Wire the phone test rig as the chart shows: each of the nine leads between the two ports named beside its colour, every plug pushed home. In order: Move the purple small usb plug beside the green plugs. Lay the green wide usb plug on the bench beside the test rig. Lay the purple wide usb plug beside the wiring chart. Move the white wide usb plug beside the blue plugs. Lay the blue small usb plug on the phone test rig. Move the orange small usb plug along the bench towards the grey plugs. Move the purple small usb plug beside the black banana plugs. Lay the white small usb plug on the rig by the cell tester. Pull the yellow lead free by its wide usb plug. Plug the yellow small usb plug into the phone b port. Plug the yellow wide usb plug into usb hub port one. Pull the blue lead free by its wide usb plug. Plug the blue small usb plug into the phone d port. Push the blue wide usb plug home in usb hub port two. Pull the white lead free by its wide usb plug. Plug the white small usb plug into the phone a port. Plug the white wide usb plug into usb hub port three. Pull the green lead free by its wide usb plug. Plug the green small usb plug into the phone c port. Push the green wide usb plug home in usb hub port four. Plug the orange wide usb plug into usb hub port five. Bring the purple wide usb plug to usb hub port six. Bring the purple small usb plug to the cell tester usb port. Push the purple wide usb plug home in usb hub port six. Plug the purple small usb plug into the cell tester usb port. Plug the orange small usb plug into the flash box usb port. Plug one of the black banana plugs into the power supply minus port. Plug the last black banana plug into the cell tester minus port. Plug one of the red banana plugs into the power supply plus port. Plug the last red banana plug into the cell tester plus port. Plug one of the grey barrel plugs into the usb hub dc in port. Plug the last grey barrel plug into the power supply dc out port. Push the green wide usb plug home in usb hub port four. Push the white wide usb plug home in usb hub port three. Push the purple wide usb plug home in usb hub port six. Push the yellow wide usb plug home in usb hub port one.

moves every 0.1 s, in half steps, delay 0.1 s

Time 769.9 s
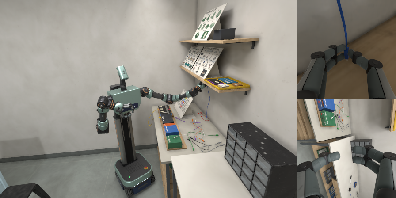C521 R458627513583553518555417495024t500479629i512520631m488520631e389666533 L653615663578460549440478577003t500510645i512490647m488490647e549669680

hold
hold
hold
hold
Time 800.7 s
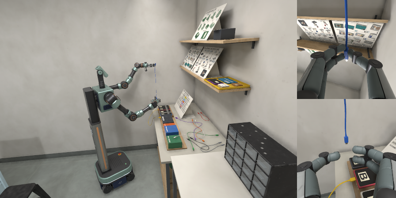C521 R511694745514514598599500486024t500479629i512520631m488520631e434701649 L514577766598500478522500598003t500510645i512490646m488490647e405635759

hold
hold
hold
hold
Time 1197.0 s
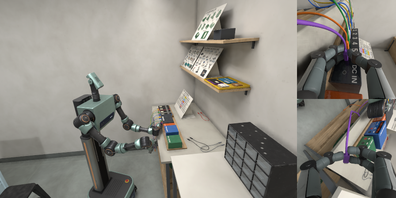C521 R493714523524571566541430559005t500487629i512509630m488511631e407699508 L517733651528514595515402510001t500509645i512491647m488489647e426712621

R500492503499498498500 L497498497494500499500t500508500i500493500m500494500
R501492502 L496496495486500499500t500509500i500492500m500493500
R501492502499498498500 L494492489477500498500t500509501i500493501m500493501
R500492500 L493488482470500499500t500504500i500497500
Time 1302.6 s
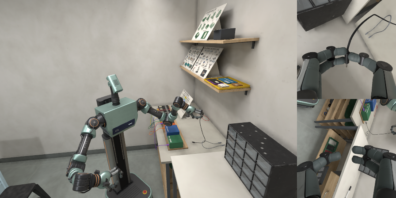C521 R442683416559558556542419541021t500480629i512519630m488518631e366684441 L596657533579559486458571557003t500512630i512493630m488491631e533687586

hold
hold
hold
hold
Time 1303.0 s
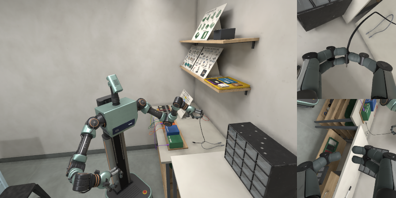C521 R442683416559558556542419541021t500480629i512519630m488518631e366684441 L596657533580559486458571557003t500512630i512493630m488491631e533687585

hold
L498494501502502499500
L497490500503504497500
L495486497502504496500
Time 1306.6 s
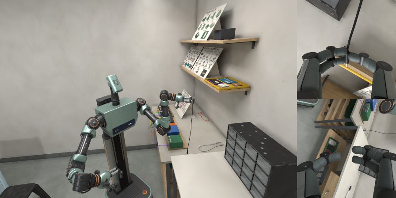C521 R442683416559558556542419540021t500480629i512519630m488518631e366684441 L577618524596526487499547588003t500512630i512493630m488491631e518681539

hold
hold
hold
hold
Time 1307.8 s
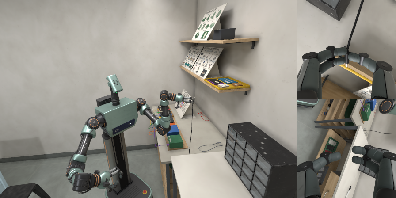C521 R442683416559558556542419540021t500480629i512519630m488518631e366684441 L577618524596526487499547588003t500512630i512493630m488491631e518681539

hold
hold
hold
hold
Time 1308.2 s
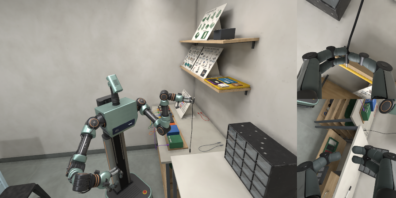C521 R442683416559558556542419540021t500480629i512519630m488518631e366684441 L577618524596526487499547588003t500512630i512493630m488491631e518681539

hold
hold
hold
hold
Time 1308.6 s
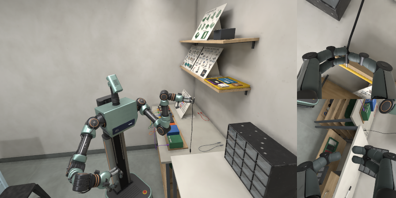C521 R442683416559558556542419540021t500480629i512519630m488518631e366684441 L577618524596526487499547588003t500512630i512493630m488491631e518681539

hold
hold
R504498505500502500500 L495496504502502499500
R507500505503502500500 L493490504503502497500
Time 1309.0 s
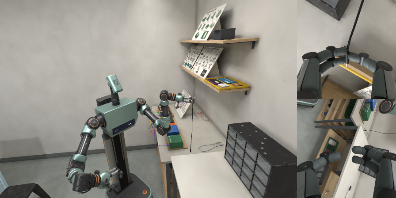C521 R442683416559558556542419540021t500480629i512519630m488518631e366684441 L577618524596526487499547588003t500512630i512493630m488491631e518681539

R511502507506504501500 L490486503505500496500
R516502507507506502500 L487480503506500495500
R520504509510508502500 L483476501509502492500
R523502509511510501500 L478472502511502491500
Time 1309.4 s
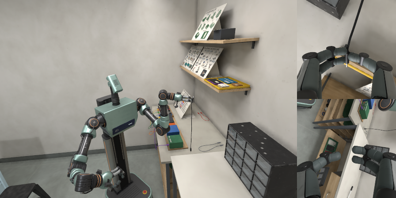C521 R445684417561557556544418535021t500480629i512519630m488518631e368686442 L575615524596524487501544590003t500512630i512493630m488491631e516680537

R527504511513512503500 L474468503514500491500
R530506511514514504500 L475464498512502490500
R536508512517516504500 L481470474509510490500
R540508514518516503500 L493480451505520491500
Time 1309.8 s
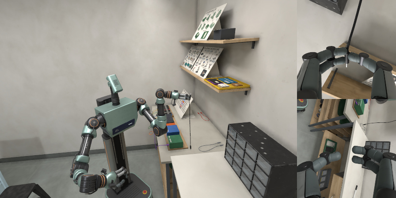C521 R451685418564552556549416523021t500480629i512519630m488518631e371688443 L570608523598518487506535593003t500512630i512493630m488491631e509676529

R544510515521518503500 L496482433504528492500
R547510516522520505500 L495482426504530492500
R548510517524522504500 L492478418502532490500
R551510517527524504500 L488474411503536487500
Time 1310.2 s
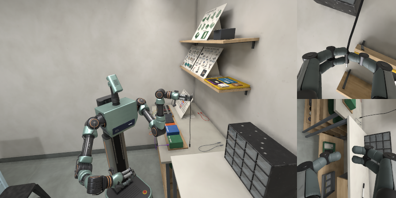C521 R461687421570546554553416503021t500480629i512519630m488518631e375693446 L569604508594513469525531592003t500512630i512493630m488491631e506675526

R551512517527524504500 L484474406503538487500
R550512516525524505500 L483476408504538489500
R547510516527522504500 L480476407504538489500
R547510516528522505500 L477476407502536490500
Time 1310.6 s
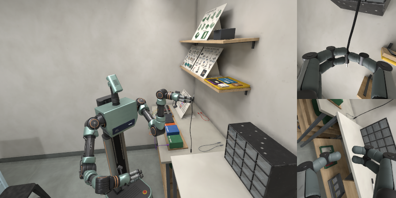C521 R472690424578538550554419477021t500480629i512519630m488518631e379698451 L566599487584507446551525582003t500512630i512493630m488491631e504673524

R546512514528524505500 L474474407502536490500
R544510513527524504500 L472474404504538489500
R541510512527522504500 L472476407504538489500
R540510514527522504500 L470478408504538489500
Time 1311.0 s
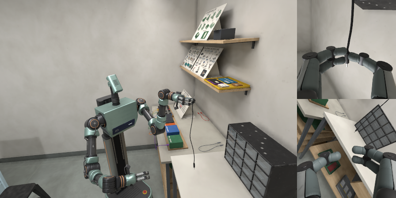C521 R482693426584531543551429452021t500480629i512519630m488518631e384703456 L560594465567503426572519566003t500512630i512493630m488491631e504669522

R540510514527524504500 L467478408502538490500
R539510512528524503500 L466480409502538490500
R536510512528522503500 L464480410502538490500
R533510512527522504500 L465482414502536490500
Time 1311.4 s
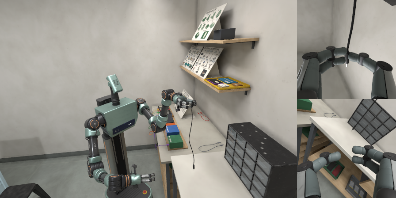C521 R491695428590526535543442431021t500480629i512519630m488518631e388707463 L552590445545502411588512545003t500512630i512493630m488491631e505663520

R532510510527522504500 L468484420502536490500
R529508510525520502500 L470486426501534492500
R523506509523518502500 L474490438501530494500
R520506509520516502500 L478492445501528494500
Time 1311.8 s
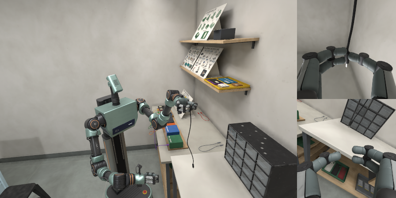C521 R497698429594522526533458416021t500480629i512519630m488518631e391711469 L545587427522501402597506522003t500512630i512493630m488491631e507654519

R519504507518514500500 L480492454501526494500
R518506506517512502500 L481494461501522494500
R514504507514512501500 L484496472499518496500
R511502507513510500500 L486498477499516496500
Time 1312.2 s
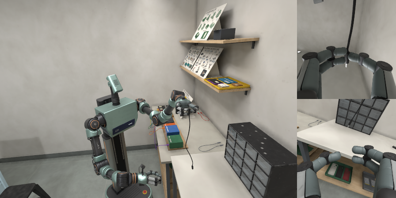C521 R501699430596520519525470408021t500480629i512519630m488518631e394713474 L541586417505501400600502505003t500512630i512493630m488491631e509646519

R509500505510508499500 L489498483500514497500
R508500504508506501500 L490498488499512498500
R505500503506506501500 L491498492499510498500
R504500505504504502500 L493498495499506498500
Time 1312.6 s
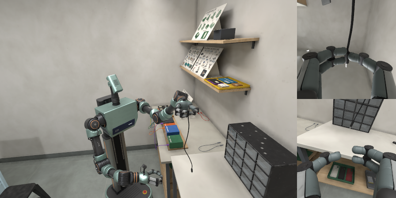C521 R504700430597519515519477405021t500480629i512519630m488518631e395714477 L538586413495501400600500495003t500512630i512493630m488491631e510641519

R501500504
hold
hold
hold
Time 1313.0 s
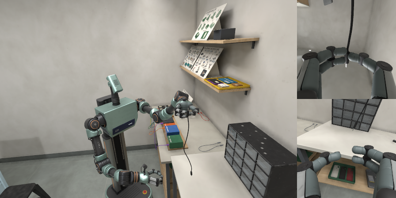C521 R504700431597520514518478404021t500480629i512519630m488518631e396714478 L538586412493500400600500493003t500512630i512493630m488491631e510640519

hold
R498498501 L495498504
hold
hold
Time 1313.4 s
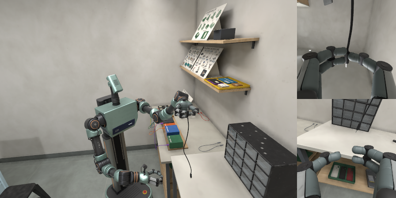C521 R504700431597520514518478404021t500480629i512519630m488518631e396714478 L537586412493500400600500493003t500512630i512493630m488491631e510640519

hold
hold
hold
hold
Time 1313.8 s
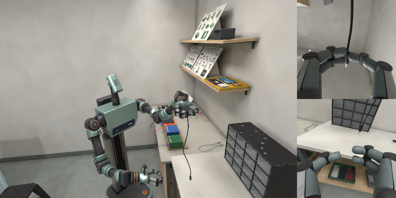C521 R504700430597520514518478404021t500480629i512519630m488518631e396714478 L537586412493500400600500493003t500512630i512493630m488491631e510640519

hold
B495498504
B486495514
R495496504 B474490526
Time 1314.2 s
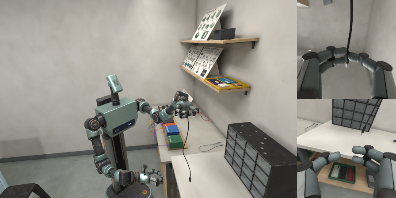C521 R504700431597520515519478404021t500480629i512519630m488518631e395714478 L538587413494501400600500494003t500512630i512493630m488491631e509640520

B464486537
B454481547
B447478554
B442476559
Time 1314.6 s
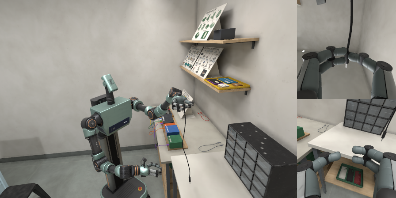C521 R502700451595520526530478407021t500480629i512519630m488518631e390714483 L538586437506500400600500506003t500512630i512493630m488491631e499641536

L499500498 B439474563
B439473564
B442475560
B446478555
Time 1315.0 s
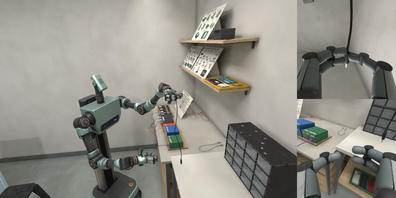C521 R495700479588520543546478414021t500480629i512519630m488518631e379714491 L532586472524500403597500524003t500512630i512493630m488491631e477640563

B451480550
B462484540
B472488530
B482493519
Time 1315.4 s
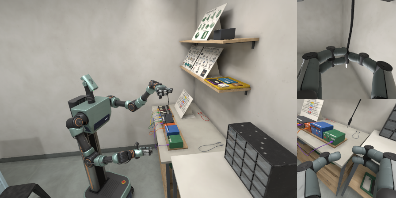C521 R486700499582520554557478421021t500480629i512519630m488518631e369714495 L524585497537500407593500537003t500512630i512493630m488491631e456640581

hold
hold
hold
hold
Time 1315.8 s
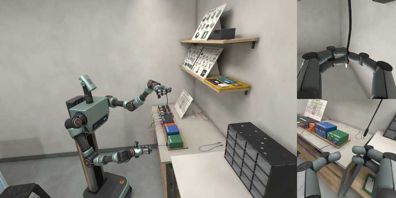C521 R485700502581520556559478422021t500480629i512519630m488518631e367714496 L524586501539500408592500539003t500512630i512493630m488491631e450640585

hold
hold
hold
hold
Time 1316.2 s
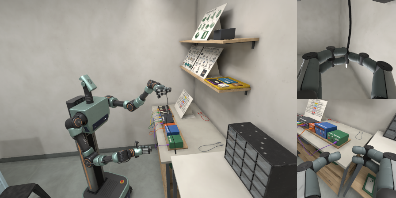C521 R485700502581520556559478422021t500480629i512519630m488518631e367714496 L523586501539500408592500539003t500512630i512493630m488491631e451640584

hold
hold
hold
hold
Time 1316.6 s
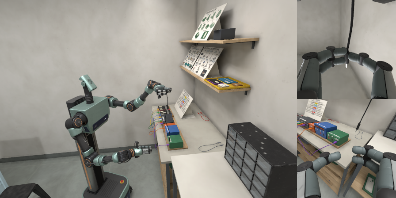C521 R485700502581520556559478422021t500480629i512519630m488518631e367714496 L523586501539500408592500539003t500512630i512493630m488491631e451640584

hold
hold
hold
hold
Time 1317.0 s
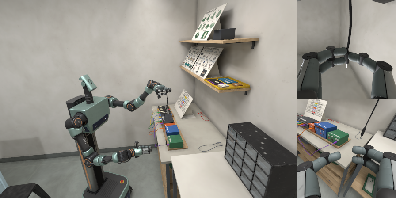C521 R485700502581520556559478422021t500480629i512519630m488518631e367714496 L523586501539500408592500539003t500512630i512493630m488491631e451640584

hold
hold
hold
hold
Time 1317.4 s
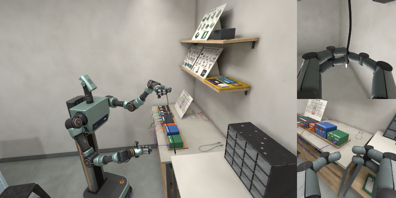C521 R485700502581520556559478422021t500480629i512519630m488518631e367714496 L523586501539500408592500539003t500512630i512493630m488491631e451640584

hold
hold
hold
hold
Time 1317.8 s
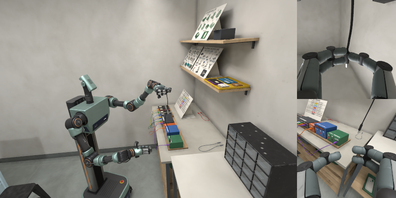C521 R485700502581520556559478422021t500480629i512519630m488518631e367714496 L523586501539500408592500539003t500512630i512493630m488491631e451640584

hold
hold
R536488483511508504500 L495492507
R576480466524518506500 L493484514
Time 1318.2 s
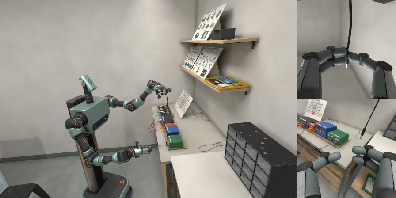C521 R485700502581520556559479422021t500480629i512519630m488518631e367714496 L523586501539500408592500539003t500512630i512493630m488491631e451640584

R595472460530522508500 L493480516500498500500
R586474465528520508500 L494482515
R552478478518514506500
R515490493 L494492505
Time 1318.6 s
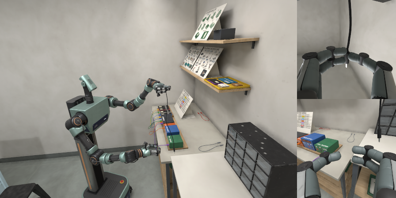C521 R504695494587514548548498412021t500480629i512519630m488518631e380707495 L523583503539500408592500539003t500512630i512493630m488491631e451639585

hold
hold
hold
hold
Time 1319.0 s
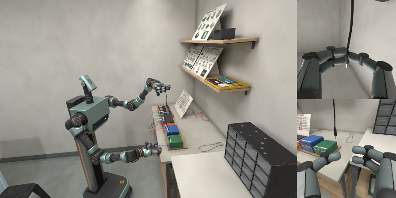C521 R504695493587514547547500412021t500480629i512519630m488518631e381706495 L522582503539500408592500539003t500512630i512493630m488491631e451639585

hold
L497498503
hold
hold
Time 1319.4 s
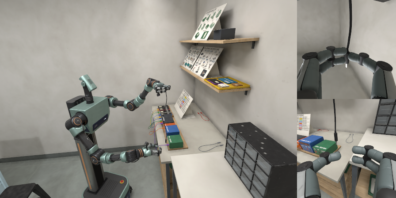C521 R504695493587514546547500412021t500480629i512519630m488518631e381706495 L522582503539500408592500539003t500512630i512493630m488491631e451639585

hold
hold
hold
hold
